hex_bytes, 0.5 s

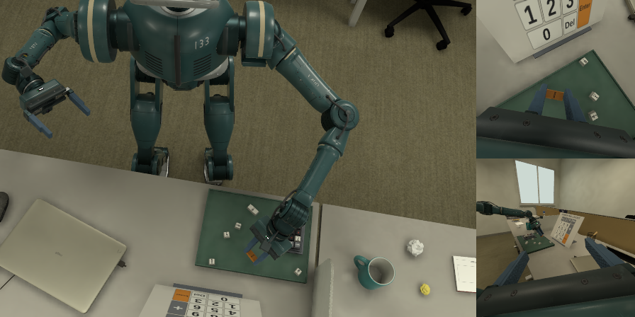R -350 1101 599, 74 7 -67, -64 -25 -73, 110. L 160 1307 304, -42 84 -33, -62 0 79, 33. Base. Camera 2117, 8 90 42, 100 -9 0

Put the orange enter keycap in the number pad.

8008008008008008000007768226D5A867FC40CBE5800800800
